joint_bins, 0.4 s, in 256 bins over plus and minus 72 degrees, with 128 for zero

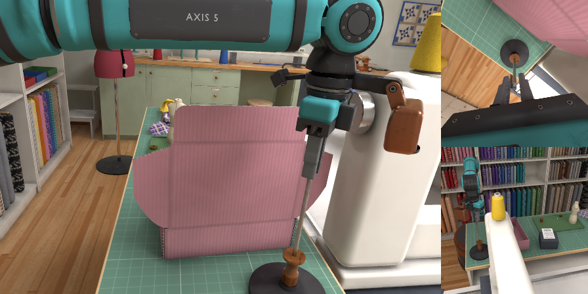R joints 0 4 83 0 93 37, 700 0 272, 0 0 -100, 61 79 0, 19. Camera 472 -449 487, 15 92 -37, 99 -13 8

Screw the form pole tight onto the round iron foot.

128 128 128 128 127 95 0
